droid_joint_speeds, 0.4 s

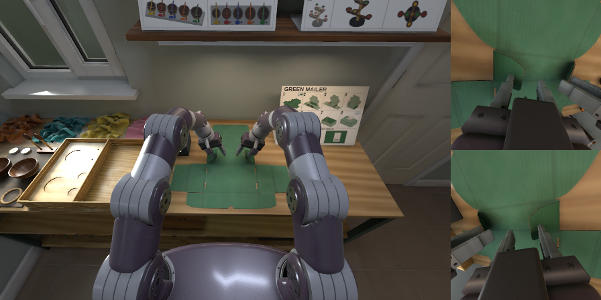R joints -3 51 14 69 28 46 -15, 574 -86 61, 5 34 -94, -2 -94 -34, 50. L joints -9 53 14 65 27 47 -10, 575 35 60, 3 -34 -94, -1 -94 34, 50. Torso joints 656. Base. Head 0 50. Camera 22 0 748, 64 0 -77, 0 -100 0

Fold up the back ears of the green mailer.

[0.01, 0.13, 0.04, -0.07, 0.05, -0.09, -0.08, 0.47, 0.01, 0.12, 0.04, -0.05, 0.05, -0.09, -0.08, 0.47, 0.001, 0.000, 0.000, 0.000, 0.00, 0.00]
